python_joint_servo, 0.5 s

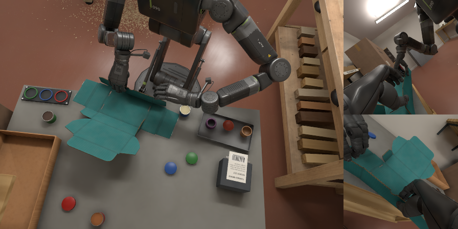R joints 25 12 -41 128 3 -106 36, 384 -47 50, 0 0 -100, 99 16 0, 0, tips 16 44 122, 20 57 125, 4 56 124, -13 55 121, -27 56 109. L joints 27 65 -42 115 134 -43 -79, 351 132 89, 8 -61 -79, -10 78 -61, 36, tips 16 -21 124, 21 -72 125, 4 -72 125, -12 -73 121, -27 -75 109. Torso joints 283. Base. Camera 776 341 1009, -36 -13 -92, -44 89 4
right.servo_j([0.441, 0.205, -0.720, 2.240, 0.061, -1.852, 0.630])
right.gripper.move(0.000)
right.move_thumb(0.016, 0.044, 0.122)
right.move_index(0.020, 0.057, 0.125)
right.move_middle(0.004, 0.056, 0.124)
right.move_ring(-0.013, 0.055, 0.121)
right.move_little(-0.027, 0.056, 0.109)
left.servo_j([0.468, 1.130, -0.742, 2.010, 2.342, -0.753, -1.381])
left.gripper.move(0.036)
left.move_thumb(0.016, -0.021, 0.124)
left.move_index(0.021, -0.072, 0.125)
left.move_middle(0.004, -0.072, 0.125)
left.move_ring(-0.012, -0.073, 0.121)
left.move_little(-0.027, -0.075, 0.109)
torso.move(0.283)
base.move(0.000, 0.000, 0.000)

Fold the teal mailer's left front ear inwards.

right.servo_j([0.441, 0.205, -0.720, 2.238, 0.060, -1.852, 0.630])
right.move_thumb(0.018, 0.063, 0.113)
right.move_index(0.020, 0.043, 0.120)
right.move_middle(0.004, 0.051, 0.122)
right.move_ring(-0.013, 0.052, 0.120)
left.servo_j([0.523, 1.013, -0.780, 1.883, 2.271, -0.752, -1.356])
left.gripper.move(0.037)
left.move_thumb(0.015, -0.021, 0.125)
left.move_ring(-0.013, -0.073, 0.121)
